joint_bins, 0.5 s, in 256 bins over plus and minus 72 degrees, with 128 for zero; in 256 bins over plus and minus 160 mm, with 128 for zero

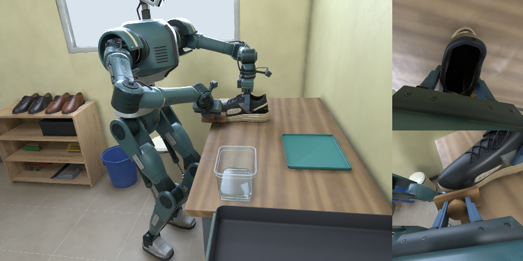R joints 69 46 -96 118 -84 40 -40, 330 -18 51, -13 69 -71, 99 17 -2, 37. L joints 69 30 -75 100 -107 98 82, 446 104 76, -1 2 -100, 27 -96 -2, 70. Torso joints 373. Base. Camera 853 -1054 517, -46 78 -42, 87 48 -7

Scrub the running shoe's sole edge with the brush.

127 120 135 108 143 134 112 0 128 129 128 129 128 128 132 141 128 128 128 128
